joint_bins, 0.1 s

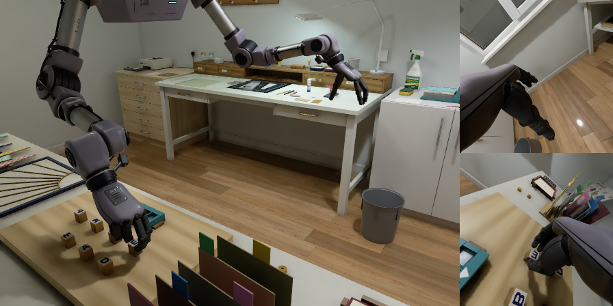R joints 1 29 77 36 -42 -10, 464 -483 63, 0 0 -100, 100 0 0, 25, tips 15 28 124, 22 69 125, 5 68 125, -11 40 65, -27 38 58. L joints 21 21 81 23 -66 -4, 592 425 208, 0 0 -100, -100 0 0, 96, tips 15 12 123, 26 -105 124, 5 -106 125, -16 -106 122, -40 -102 103. Torso joints 708. Base. Camera 1030 -847 530, -57 72 -38, 79 61 -3

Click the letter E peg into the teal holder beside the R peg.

128 128 127 128 128 127 54 128 129 128 128 127 128 128 127 128 128 128 128 128 128 128 128 128 128 128 128 128 255 128 128 128 128 128 128 128 128 128 128 128 128 128 128 128 128 128 128 128
